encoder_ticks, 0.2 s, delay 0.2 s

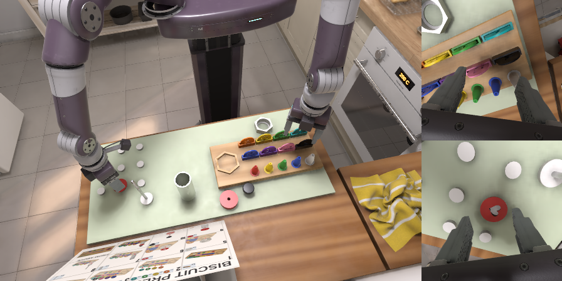R joints 33 63 23 64 0 29 27, 454 -446 67, 1 0 -100, 87 50 0, 58. L joints -7 41 34 85 1 19 -28, 458 138 123, 2 -1 -100, 56 83 0, 72. Torso joints 897. Base. Camera 824 -169 776, -53 5 -85, 19 98 -6
2426,2763,2310,2781,2050,2380,2352,58,1969,2513,2433,3012,2064,2267,1724,72,897,0,0,2048

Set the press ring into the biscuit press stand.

2426,2763,2310,2781,2050,2380,2352,58,1824,2462,2531,3149,2069,2088,2163,72,897,0,0,2048
